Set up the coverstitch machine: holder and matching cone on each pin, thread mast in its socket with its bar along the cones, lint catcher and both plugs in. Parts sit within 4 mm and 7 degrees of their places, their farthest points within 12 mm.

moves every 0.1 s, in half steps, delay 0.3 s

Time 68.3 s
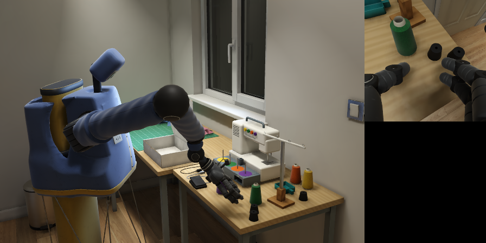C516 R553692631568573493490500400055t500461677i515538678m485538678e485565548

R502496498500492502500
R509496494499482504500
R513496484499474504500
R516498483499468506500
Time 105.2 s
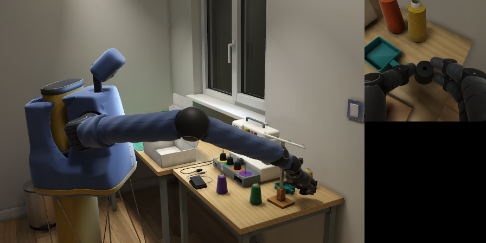C516 R633690644543569558581499441025t500473676i515518678m485523678e498582556

R404468461e434456442
R396474480e435462447
R395476504e440468454
R399476529e450470466
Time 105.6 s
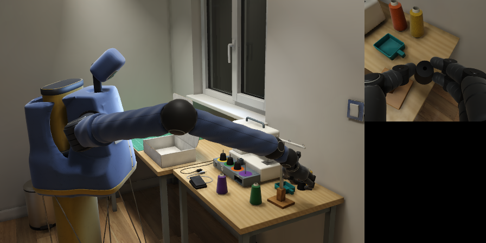C516 R623681631543569558581499441025t500473676i515518678m485523678e488575546

R408474555
R418474574
R430476588
R441480594
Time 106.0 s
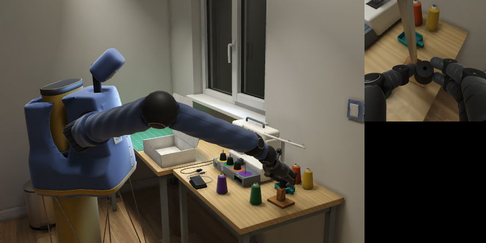C516 R599675631543569558581499441025t500473676i515518678m485523678e472564535

R450482600e521480531
R455486603e527480538
R462490609e536486544
R466496610e541492549
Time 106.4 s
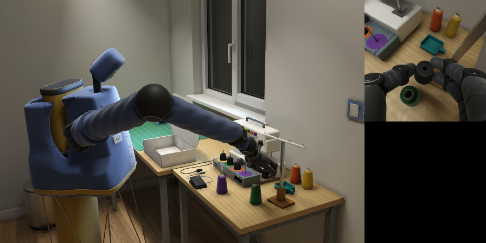C516 R585671650543570558581499441025t500473676i515518678m485523678e473559538

R470500610e547494554
R475502609e550498559
R479504606e551500563
R483506599e547502562
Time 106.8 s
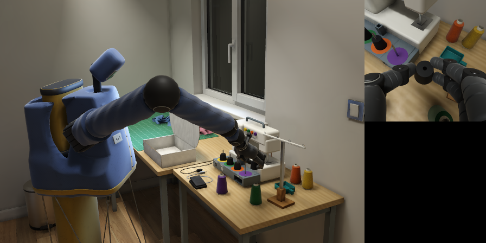C516 R577670672542570558581499441025t500473676i515518678m485523678e481555550

R487504575
R492500549
R495498524
hold
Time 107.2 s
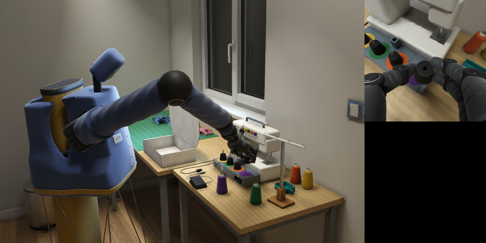C516 R573671693542570558581499441025t500473676i515518678m485523678e491554563

hold
hold
R500506500498500502500
R500514500
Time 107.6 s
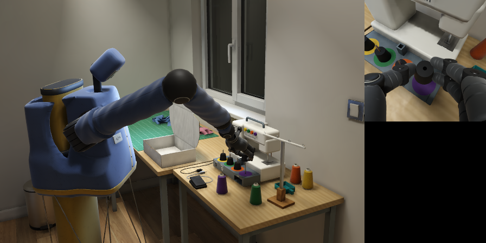C516 R572671698542570558581499441025t500473676i515518678m485523678e492554565

R500520500498500502500
R500524500
R500534502498500500500
R497546504
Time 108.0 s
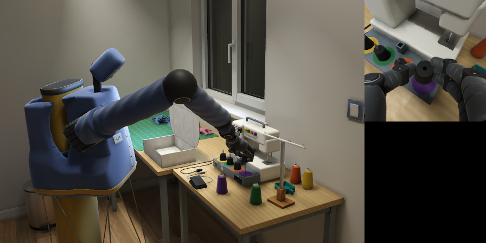C516 R572674698542571557581500442025t500473676i515518678m485523678e493555566

R497552504e521536506
R498550502
R498536502
R498524502
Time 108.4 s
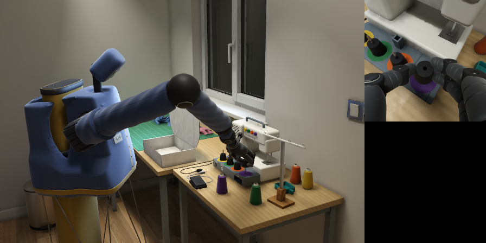C516 R573682697541571557581499442025t500473676i515518678m485523678e497561567

R500510502
hold
hold
Rt500506498i500495498m500494498
